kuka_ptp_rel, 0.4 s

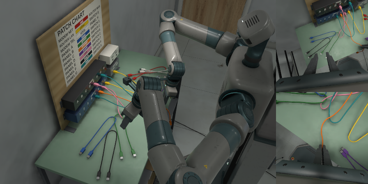R joints 97 18 -107 137 -109 75 -84, 408 -17 40, 19 10 -98, 45 -89 0, 4. L joints 129 73 -104 135 -81 83 -133, 473 337 258, 35 -10 -93, -26 -96 1, 36. Torso joints 630. Base. Camera 211 977 1054, 24 -70 -67, -94 -34 2

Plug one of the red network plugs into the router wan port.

R: PTP_REL {A1 5.93, A2 0.95, A3 5.14, A4 -3.94, A5 12.23, A6 0.62, A7 -2.82}
R: GRIP(0.0)
L: PTP_REL {A1 -0.19, A2 0.09, A3 -0.13, A4 0.15, A5 -0.28, A6 -0.18, A7 0.05}
SET_torso({t1 2.0})
